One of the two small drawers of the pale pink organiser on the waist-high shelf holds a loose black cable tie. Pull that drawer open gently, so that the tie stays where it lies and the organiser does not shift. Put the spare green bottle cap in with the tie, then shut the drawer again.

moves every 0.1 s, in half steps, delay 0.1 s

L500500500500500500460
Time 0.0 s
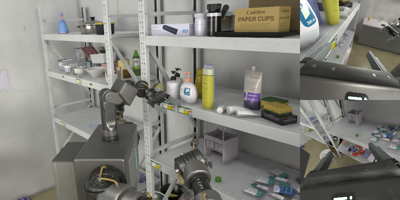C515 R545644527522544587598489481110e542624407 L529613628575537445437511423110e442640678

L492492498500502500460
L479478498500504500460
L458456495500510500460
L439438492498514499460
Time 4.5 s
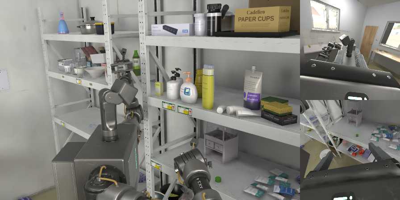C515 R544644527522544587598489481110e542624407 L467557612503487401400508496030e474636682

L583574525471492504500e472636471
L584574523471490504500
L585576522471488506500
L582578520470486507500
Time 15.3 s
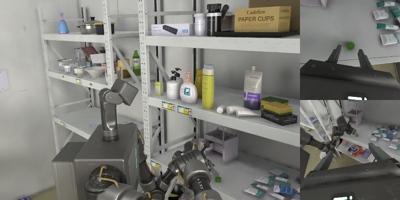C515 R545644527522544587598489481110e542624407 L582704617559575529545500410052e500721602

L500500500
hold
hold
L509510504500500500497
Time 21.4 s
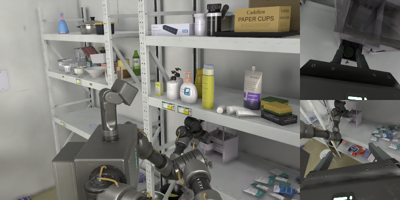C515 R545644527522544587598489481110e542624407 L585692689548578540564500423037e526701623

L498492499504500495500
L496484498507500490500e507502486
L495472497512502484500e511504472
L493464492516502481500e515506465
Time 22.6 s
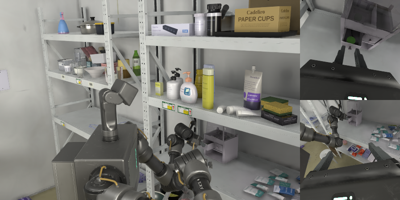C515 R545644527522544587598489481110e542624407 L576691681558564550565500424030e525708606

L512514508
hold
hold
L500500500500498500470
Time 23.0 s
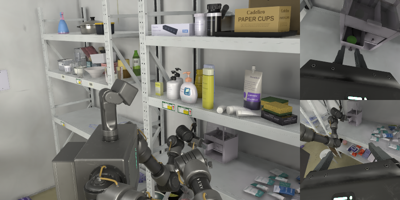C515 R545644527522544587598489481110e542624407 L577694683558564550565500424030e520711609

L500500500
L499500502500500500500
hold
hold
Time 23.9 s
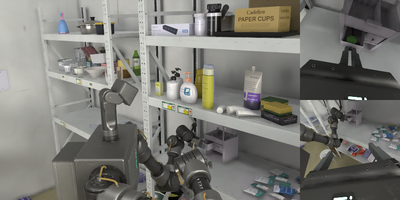C515 R545644527522544587598489481110e542624407 L577694683558564550565500424010e519711610

L505512503
L508514506
L513514511
L518516513
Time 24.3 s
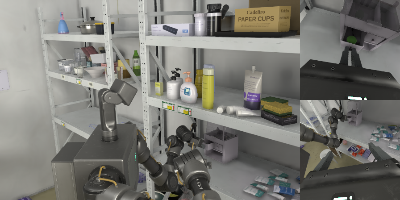C515 R544644527522544587598489481110e542624407 L578694683559563551566500425010e517711611

L523516518
L524516519
L526516519
L526518519
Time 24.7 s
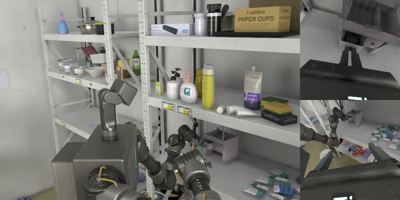C515 R544644527522544587598489481110e542624407 L581694686559563551566500425010e515711616

L526518519
L523518518
L521518517
L518518513
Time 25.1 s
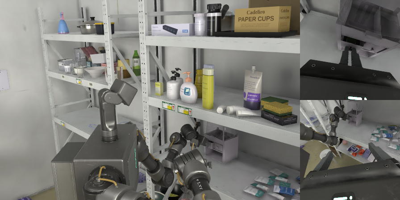C515 R544644527522544587598489481110e542624407 L585694689559563551566500425010e513710622

L514518511
L513518509
L512518508
L510518507
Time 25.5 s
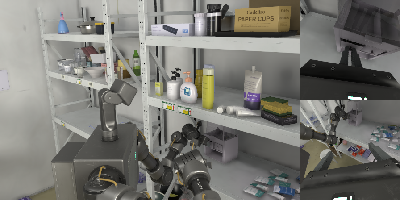C515 R544644527522544587598489481110e542624407 L587694690559563551566500425010e512709625

L508518506
hold
L508518506
hold
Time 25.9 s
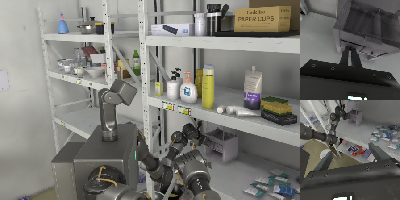C515 R544644527522544587598489481110e542624407 L587694690559563551566500425010e512708626

L508518506
hold
hold
L506518505
hold
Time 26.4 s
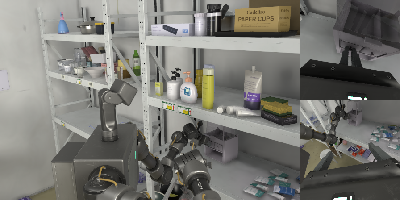C515 R544644527522544587598489481110e542624407 L588694691559563551566500425010e511708627

hold
hold
L502508501496500503520
L497502496
L484498488498500504500
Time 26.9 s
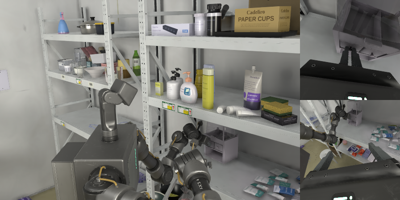C515 R544644527522544587598489481110e542624407 L588694691558563551566500425016e512708627

L466492474499498502540
L445488453500494500540
L429486436500490500535
L422486428500488500500
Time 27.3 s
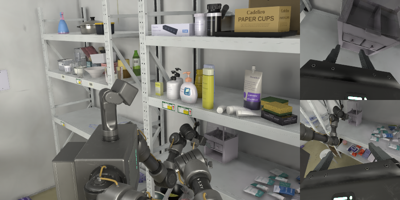C515 R545644527522544587598489481110e542624407 L580693685557564552568500426066e516710618

L424488432499488502500
L440492446499492502500
L457494461499494502500
L477496480
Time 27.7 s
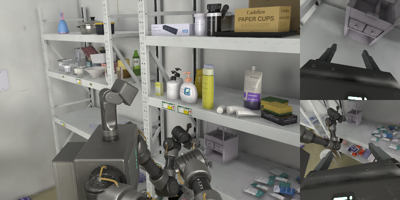C515 R545644527522544587598489481110e542624407 L567691673553564555572500431080e517714602

hold
hold
hold
hold
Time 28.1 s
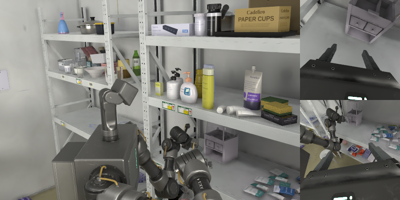C515 R545644527522544587598489481110e542624407 L565691671552565556573500432080e517714600

hold
hold
hold
hold
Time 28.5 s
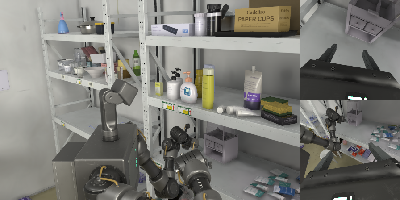C515 R545644527522544587598489481110e542624407 L565690671552565556573500432080e517714600

hold
hold
hold
hold
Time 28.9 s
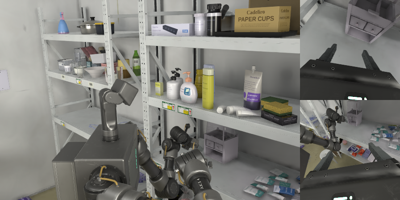C515 R545644527522544587598489481110e542624407 L565691671552565556573500432080e517714600

done
